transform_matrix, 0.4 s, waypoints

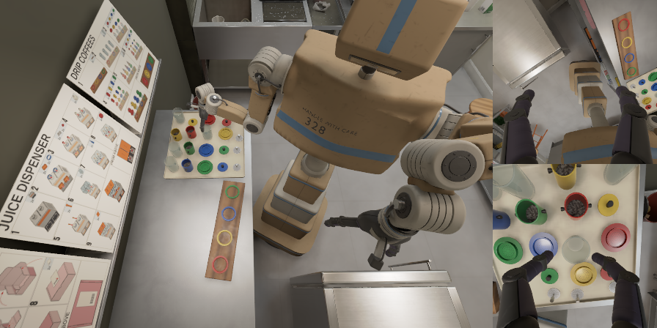R 26 -606 134, 6 -16 -99, -94 -34 0, 61, tips 0 -43 146, 0 35 146. L 383 143 559, 0 0 -100, 0 -100 0, 126, tips 0 75 146, 0 -74 147. Base. Camera 601 -48 1134, -41 -22 -89, -47 88 0
right matrix: 0.336 -0.940 0.058 0.026 -0.926 -0.340 -0.161 -0.606 0.171 0.001 -0.985 0.134; gripper: 0.061; thumb: 0.000 -0.043 0.146; index: 0.000 0.035 0.146
left matrix: 1.000 0.000 -0.003 0.383 0.000 -1.000 0.001 0.143 -0.003 -0.001 -1.000 0.559; gripper: 0.126; thumb: 0.000 0.075 0.146; index: 0.000 -0.074 0.147
base: 0.000 0.000 0.000

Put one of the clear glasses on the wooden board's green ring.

right matrix: 0.335 -0.941 0.051 0.023 -0.926 -0.338 -0.166 -0.606 0.173 0.009 -0.985 0.132; gripper: 0.071; thumb: 0.000 -0.044 0.146; index: 0.000 0.043 0.147
left matrix: 1.000 0.000 -0.002 0.383 0.000 -1.000 0.000 0.143 -0.002 0.000 -1.000 0.559
